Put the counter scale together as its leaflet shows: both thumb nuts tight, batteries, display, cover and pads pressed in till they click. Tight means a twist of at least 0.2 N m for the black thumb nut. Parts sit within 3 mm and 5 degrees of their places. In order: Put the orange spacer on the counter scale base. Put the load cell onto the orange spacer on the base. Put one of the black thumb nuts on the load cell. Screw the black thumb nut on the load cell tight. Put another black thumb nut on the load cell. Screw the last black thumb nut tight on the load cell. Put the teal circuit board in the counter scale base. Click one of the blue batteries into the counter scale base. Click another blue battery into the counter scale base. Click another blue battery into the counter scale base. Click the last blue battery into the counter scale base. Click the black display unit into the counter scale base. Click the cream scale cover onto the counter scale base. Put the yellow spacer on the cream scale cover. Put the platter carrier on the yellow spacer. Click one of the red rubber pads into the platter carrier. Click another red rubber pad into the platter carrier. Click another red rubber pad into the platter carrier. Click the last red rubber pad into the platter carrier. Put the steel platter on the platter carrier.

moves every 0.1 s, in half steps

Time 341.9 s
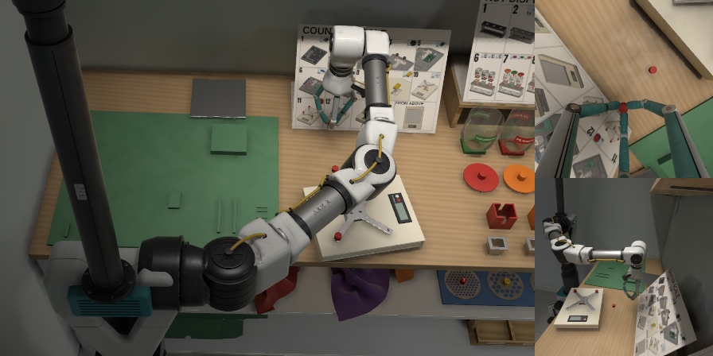C554 R561822538500600500409500458012t500486698i510506698m490506698e568758448

R528482439500546500500
R535492428500556500500
R543496415500566502500
R549496403500576502500
R554498392500584502500
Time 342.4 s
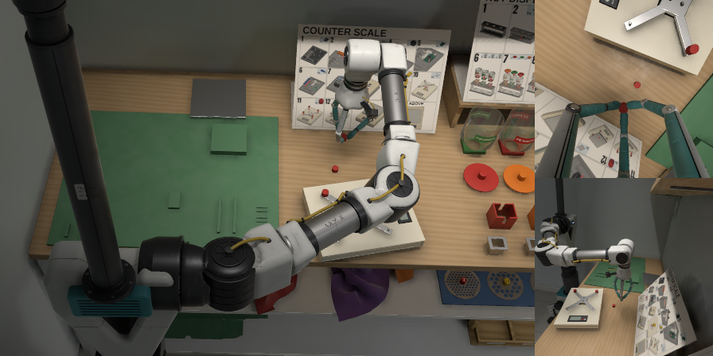C554 R570819522500600501400500502012t500486698i510506698m490506698e579759433

R557496388500588500500
R554496392500586500500
R549496399500580502500
R544496411500570502500
R538498422500560502500
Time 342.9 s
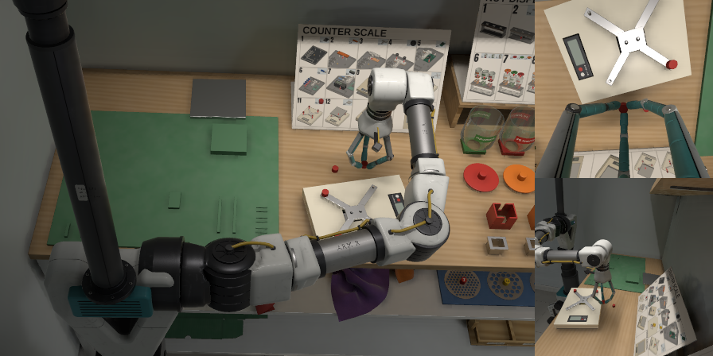C554 R582819500501600501420500559012t500486698i510506698m490506698e589756410

R530502435498550502500
R525506449498540502500
R517516464500528500500
R509524477500518500500
R504520486
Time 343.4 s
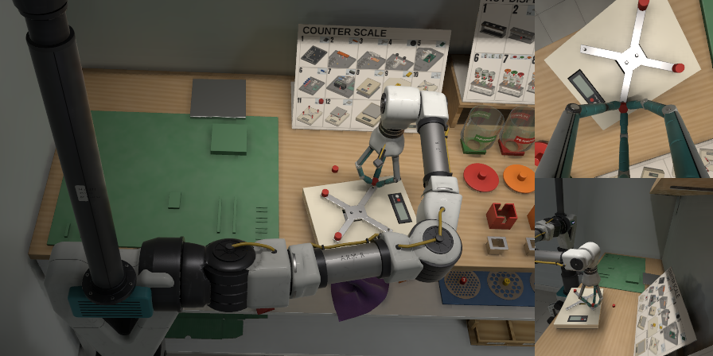C554 R588822489500600501440500580012t500486698i510506698m490506698e592754399

hold
hold
hold
R496500501
R496502503502500498500i484488493m516489493
R496502503
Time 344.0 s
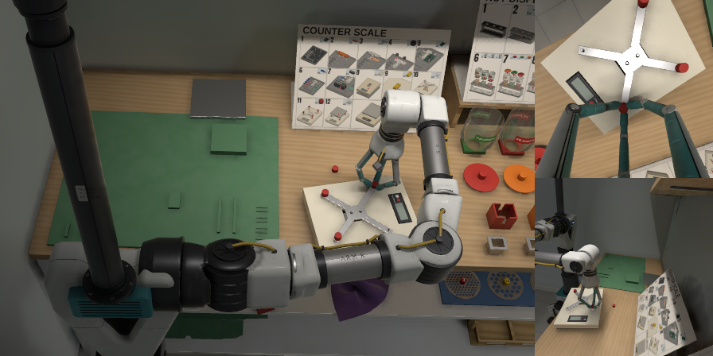C554 R588824489500600501441500581012t500486698i511506698m490506698e592754399

hold
hold
hold
R496496498502500500500
R496498499
R496504498
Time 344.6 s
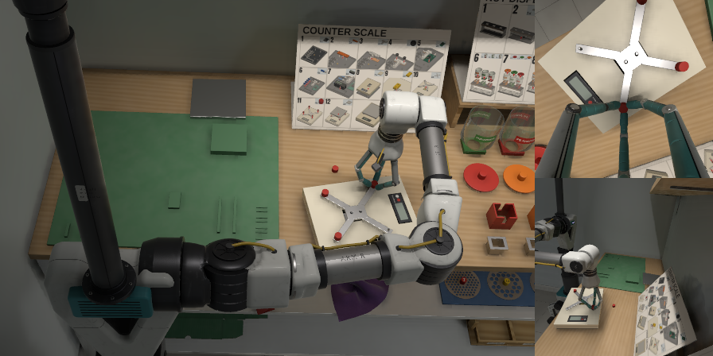C554 R588824490501600502441499581012t500486698i511505698m490506698e592754398

R498510500
R498514498
R498514498
R498510498
hold
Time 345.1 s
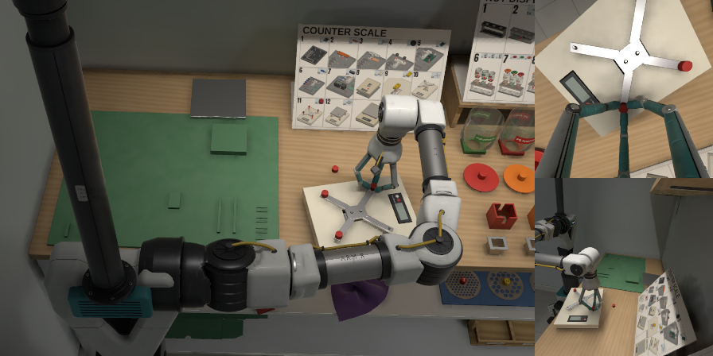C554 R588827490501600502441499581012t500486698i511505698m490506698e592754398

Ri483489492
hold
hold
hold
hold
R498502498
